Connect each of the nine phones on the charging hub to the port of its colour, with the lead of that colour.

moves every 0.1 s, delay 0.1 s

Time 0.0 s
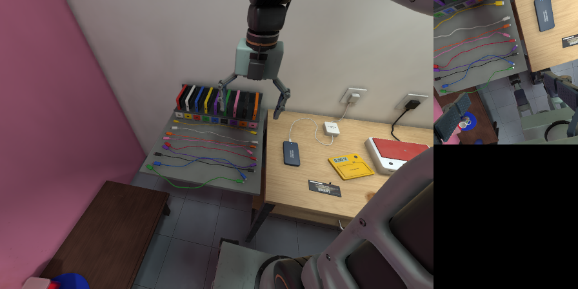C550 R526583351501600500597499475138e539503264

hold
B500501500
B500505500
B500510500
B500515500
B500519500
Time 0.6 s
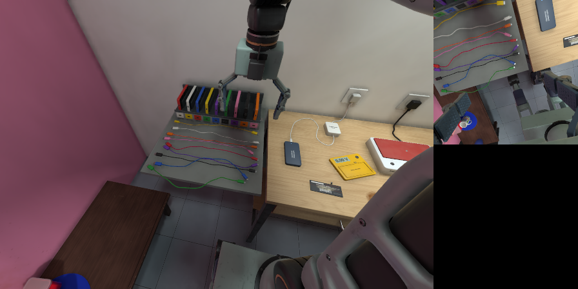C550 R526583351500600500597500475138e539503264

B500523500
B500527500
B501530500
B501533500
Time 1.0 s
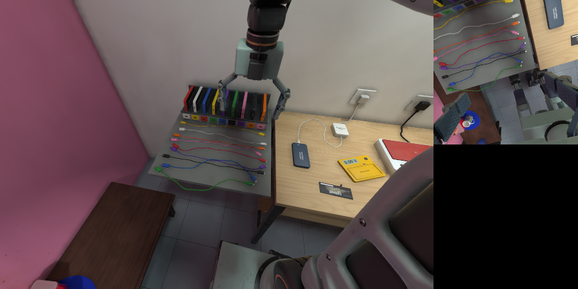C550 R526583351500600500597500475138e537503265

B500534500
B500535500
B500536500
B500537500
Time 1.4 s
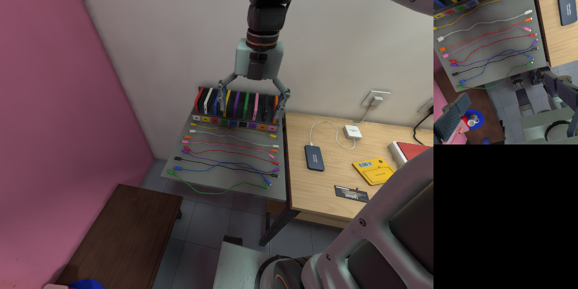C550 R526583351501600500597499475138e539503265

B500536500
B500535500
B501532500
B501530500
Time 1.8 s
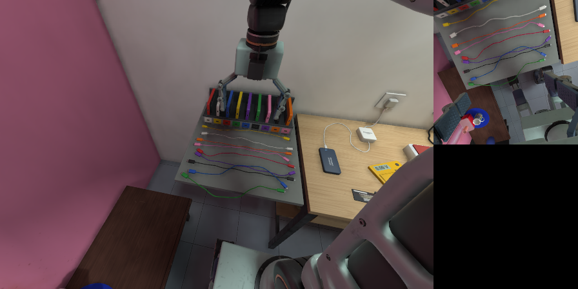C550 R526583351501600500597499475138e539503264

B500527500
B500524500
B500520500
B500515500
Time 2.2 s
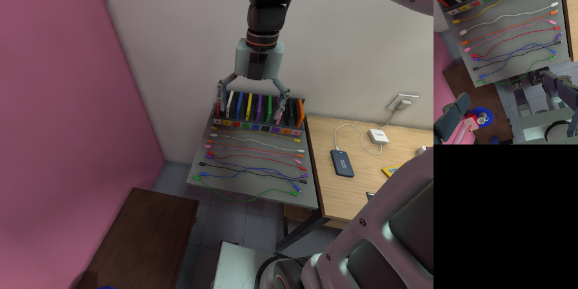C550 R526583351501600500597499475138e539503265

B500510500
B500506500
hold
hold
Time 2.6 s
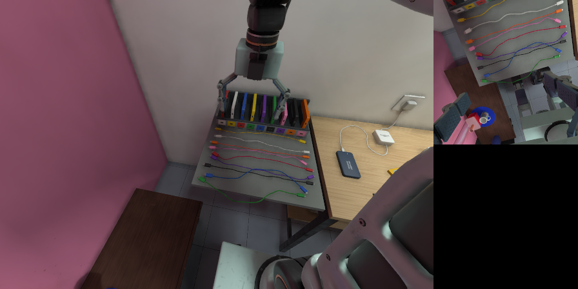C550 R526583351501600500597499475138e539503264

hold
R500498500
R500492500e500492500
R500484500e500483500
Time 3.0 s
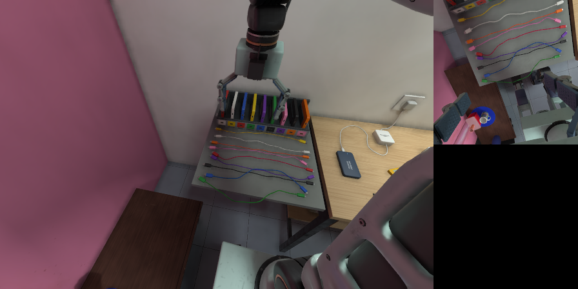C550 R526582351501600500597499475138e539503264

R500478500e500479500
R500477500e500479500
R500480500e500480500
R500486500e500482501
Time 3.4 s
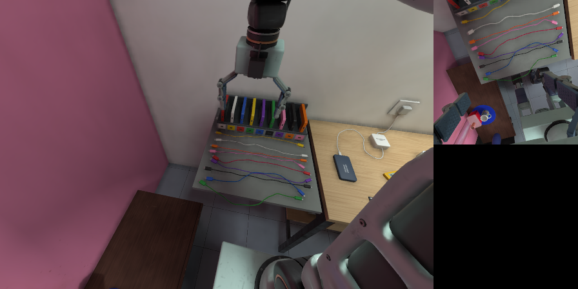C550 R526582351501600500597499475138e539502264

hold
hold
hold
hold
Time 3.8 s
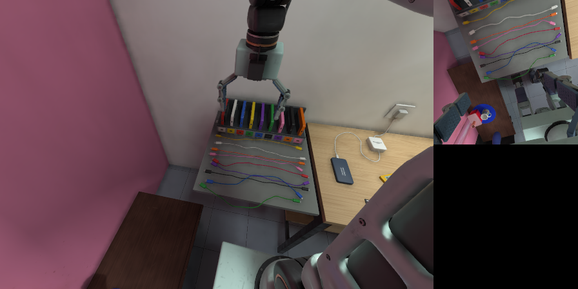C550 R526583351501600500597499475138e539503265

hold
R505504501500503499460
R510509502501506497460
R514513503501509496460
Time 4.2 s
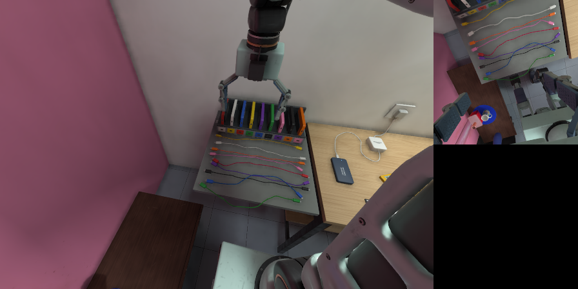C550 R528584351502600500596498472136e539503265

R516515503501511495460
R519518504502514493460
R521520504502516492460
R521520504502516493460
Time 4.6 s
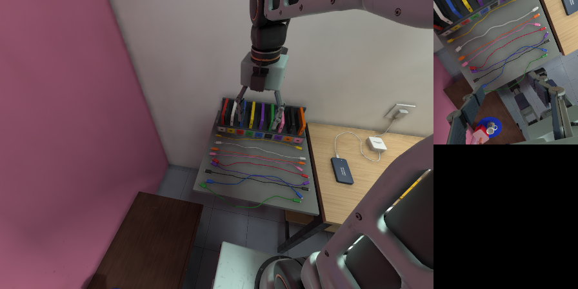C550 R535591353511599501589491455083e539503266

R521520504502516493460
R522520504502516492460
R522521504502516492472
R522521504502516493500
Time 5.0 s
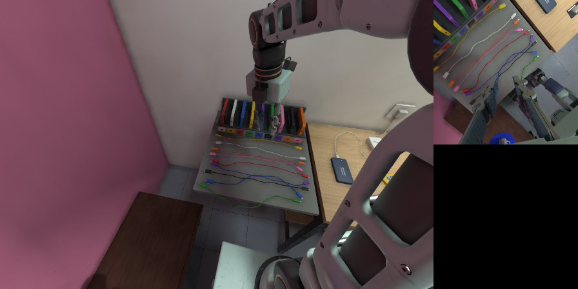C550 R546601355523597500571483432019e539504272

R521520504502516493500
R521520504502516492500
R521520504502516492500
R520520504502515492500
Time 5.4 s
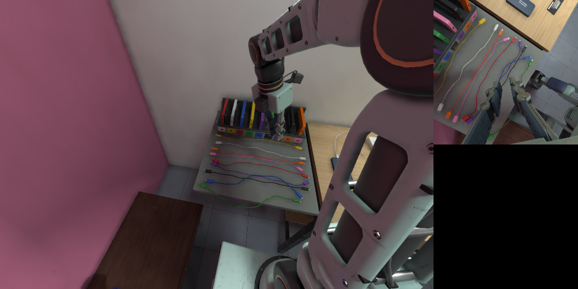C550 R554610356532595495552478418019e538506278

R521520504502516492500
R521521505502516493500
R521521505502516493500
R521520504502516492500
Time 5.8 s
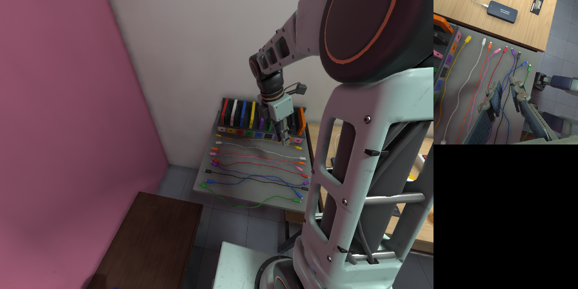C550 R565620358542590488525476406019e535511291

R521520504503516492500
R521521504503515493500
R520521505502515493500
R520521505502516492500
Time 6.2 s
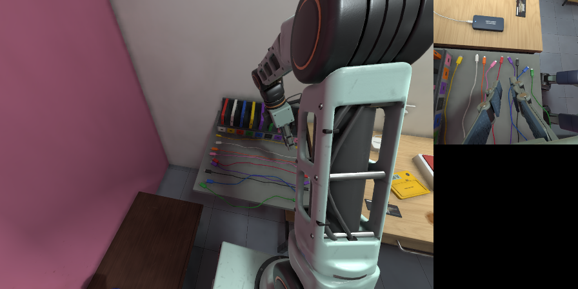C550 R573628360547586481502477403019e534516300

R520521505502516492500
R521520504502516493500
R522520504502516493500
R521520505502515492500
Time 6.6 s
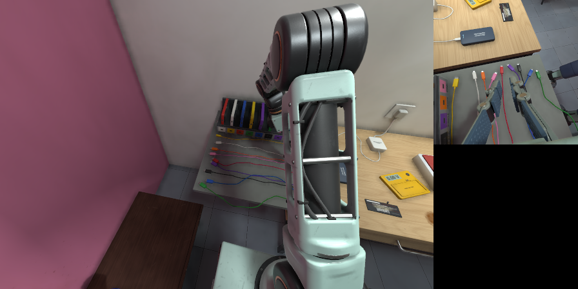C550 R582637362551581470475481405019e533526312

R520521505503516492500
R519522505503516493500
R519522505502515493500
R518524504502515493500
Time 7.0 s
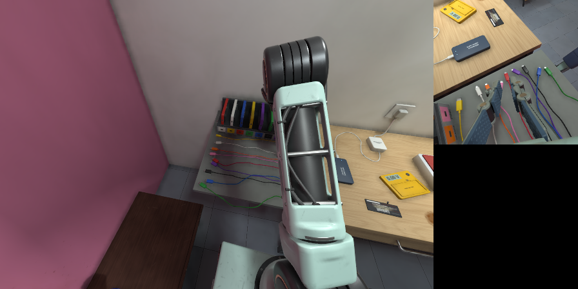C550 R591646364551576460450488414019e534538323

R515525504502515493500
R511525503502514493500
R506523502502512494500
R503520501502509495500
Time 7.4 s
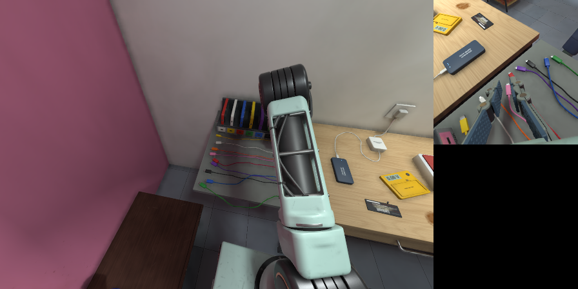C550 R597657365549572450431496427019e536554332

R501517500501506497500
R500510500
R500503500500501500500
R500500500
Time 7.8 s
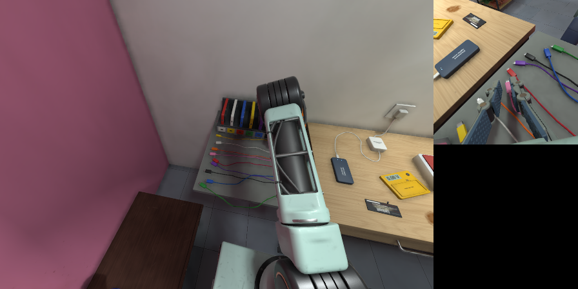C550 R597663365547570447426500433019e538562336

hold
R500501500
R499505499
R499510498501500500500
R499512498
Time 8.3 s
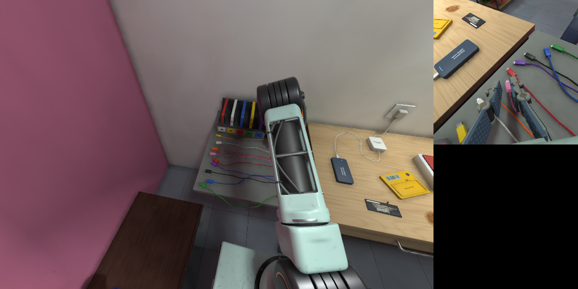C550 R597664365547571447426500433019e538563336

R500512498
R500511500500500500500
R500509500
R500506500
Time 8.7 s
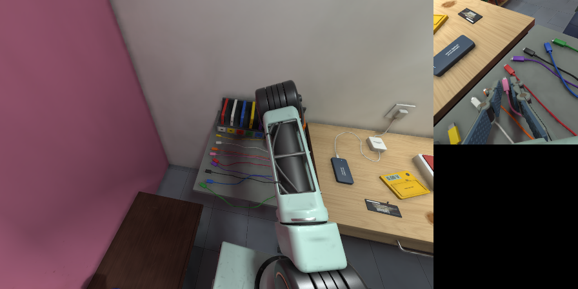C550 R597669365547571448426500433019e537565337

hold
hold
R500500500500500500481
hold
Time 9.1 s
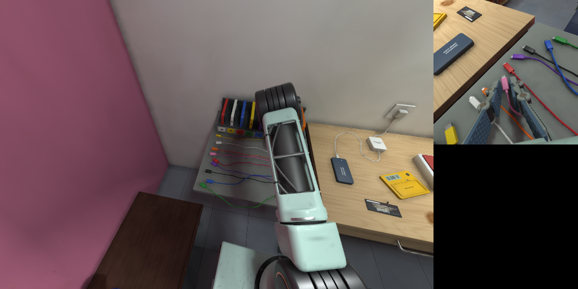C550 R597671365547571447425500433019e538567338

hold
R500500500
hold
hold
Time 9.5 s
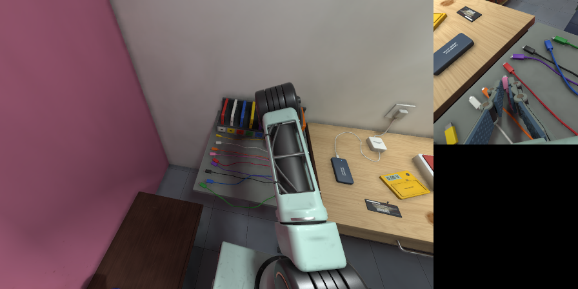C550 R597671364547571447425500433011e537567337

hold
R500499500
R500493500499499500500
R499484500498498499500
R499481500495495498500
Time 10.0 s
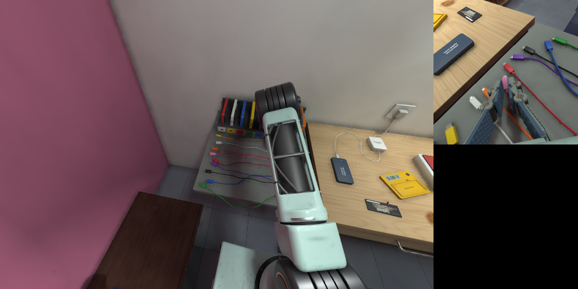C550 R597670364548570447426500433011e537566337

R498484500491492498500
R497487500488490497500
R498488499487489496500
R498489499487488496500
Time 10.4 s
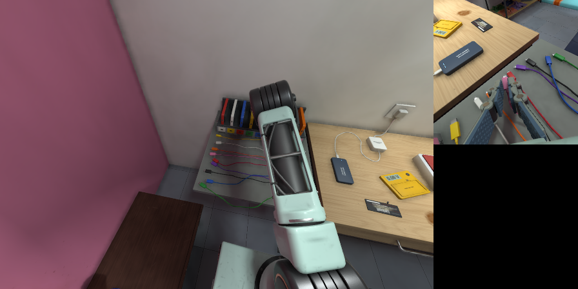C550 R596662364555563445433493426011e533565337

R497488500487488496500
R496488500487488496500
R496489501487488496500
R496489502487488496500
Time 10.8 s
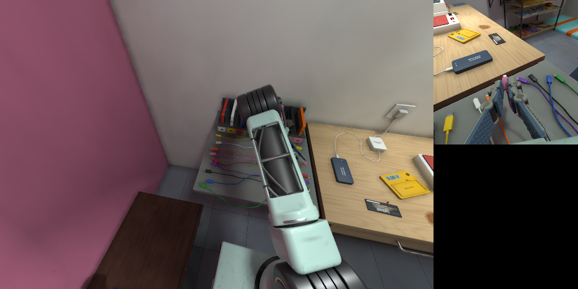C550 R595657364569548445447481417011e526568337

R495490503487488496500
R494491504487488496500
R494492505487488496500
R493493507487488496500
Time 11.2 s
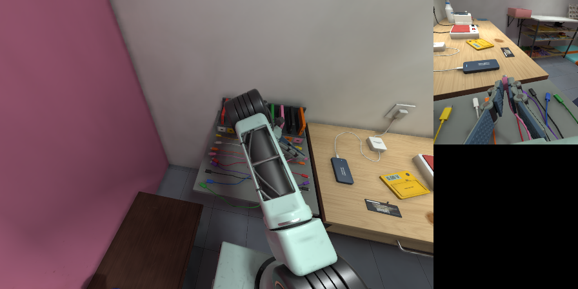C550 R592652366582532452463465414011e517572336

R492494508487488496500
R492496508487488496500
R492498509487488497500
R492500510488488497500
